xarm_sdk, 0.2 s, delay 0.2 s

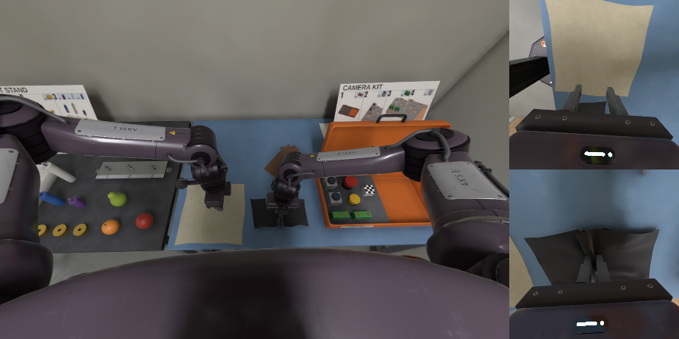R 363 -113 14, 0 0 -100, -5 -100 0, 9. L 371 103 123, 1 1 -100, 100 -5 0, 47. Base. Head -3 58. Camera 124 -3 725, 52 -3 -85, -5 -100 0
right.set_servo_cartesian([363.2, -112.6, 13.6, 179.9, 0.2, -2.7])
right.set_gripper_position(70)
left.set_servo_cartesian([371.5, 102.9, 122.9, 179.7, -0.4, 87.1])
left.set_gripper_position(362)
base.move(0.0, 0.0, 0.0)
head.move(-2.8, 58.4)

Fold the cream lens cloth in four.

right.set_servo_cartesian([363.3, -113.5, 22.4, 179.8, 0.3, -2.7])
right.set_gripper_position(35)
left.set_servo_cartesian([371.5, 102.6, 122.9, 179.7, -0.5, 87.0])
head.move(-2.8, 58.3)
